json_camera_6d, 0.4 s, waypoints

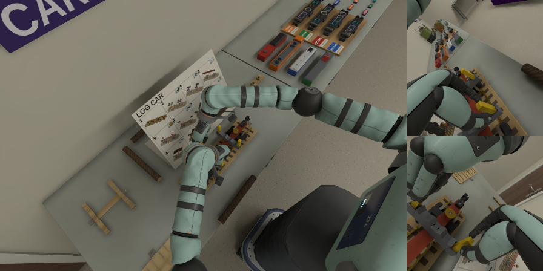R -8 34 825, 4 49 87, -65 68 -35, 9, tips 13 24 105, 13 53 105, 5 37 63. L 65 91 788, 4 49 87, -65 67 -35, 12, tips 13 -20 104, 13 -52 105, 5 -37 63. Base. Camera 1711, -4 -49 -87
{"right": {"position": [-0.008, 0.034, 0.825], "rotation": [0.761, 0.548, -0.347, -0.647, 0.675, -0.354], "gripper": 0.009, "thumb": [0.013, 0.024, 0.105], "index": [0.013, 0.053, 0.105], "middle": [0.005, 0.037, 0.063]}, "left": {"position": [0.065, 0.091, 0.788], "rotation": [0.758, 0.553, -0.346, -0.651, 0.674, -0.348], "gripper": 0.012, "thumb": [0.013, -0.020, 0.104], "index": [0.013, -0.052, 0.105], "middle": [0.005, -0.037, 0.063]}, "base": [0.000, 0.000, 0.000]}

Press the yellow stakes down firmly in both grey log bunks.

{"right": {"position": [-0.007, 0.034, 0.825], "rotation": [0.761, 0.547, -0.347, -0.647, 0.675, -0.354], "gripper": 0.000, "thumb": [0.013, 0.031, 0.105], "index": [0.014, 0.046, 0.105], "middle": [0.006, 0.036, 0.063]}, "left": {"position": [0.067, 0.089, 0.789], "rotation": [0.758, 0.553, -0.346, -0.651, 0.674, -0.348], "gripper": 0.002, "thumb": [0.013, -0.026, 0.104], "index": [0.014, -0.045, 0.105], "middle": [0.005, -0.037, 0.063]}, "base": [0.000, 0.000, 0.000]}
